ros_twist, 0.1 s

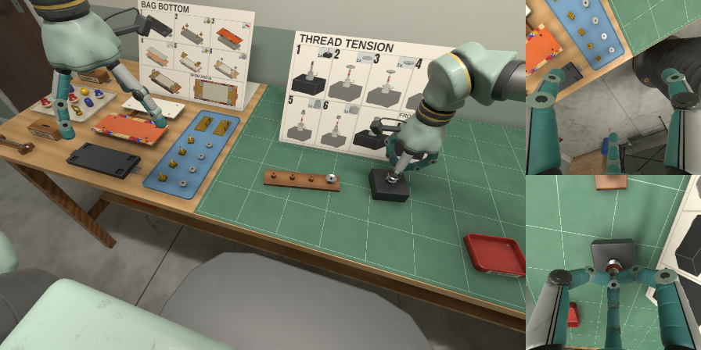R 571 -154 886, 0 0 -100, 94 -34 0, 11, tips 0 -13 132, 12 6 132, -11 7 132. L 360 379 1070, 0 0 -100, 0 -100 0, 142, tips 0 82 147, 71 -41 147, -71 -41 147. Base. Camera 98 26 1332, 60 20 -77, 32 -95 0

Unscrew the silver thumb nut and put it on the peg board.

right_twist: {linear: {x: 0.010, y: 0.003, z: 0.002}, angular: {x: 0.06, y: 0.05, z: 0.47}}
right_gripper: {position: 0.000}
right_thumb: {thumb_x: 0.000, thumb_y: 0.000, thumb_z: 0.000}
right_index: {index_x: 0.000, index_y: 0.000, index_z: 0.000}
right_middle: {middle_x: 0.000, middle_y: 0.000, middle_z: 0.000}
left_twist: {linear: {x: 0.000, y: 0.000, z: 0.000}, angular: {x: 0.00, y: 0.00, z: 0.00}}
left_gripper: {position: 0.142}
left_thumb: {thumb_x: 0.000, thumb_y: 0.000, thumb_z: 0.000}
left_index: {index_x: 0.000, index_y: 0.000, index_z: 0.000}
left_middle: {middle_x: 0.000, middle_y: 0.000, middle_z: 0.000}
cmd_vel: {linear: {x: 0.000, y: 0.000}, angular: {z: 0.00}}
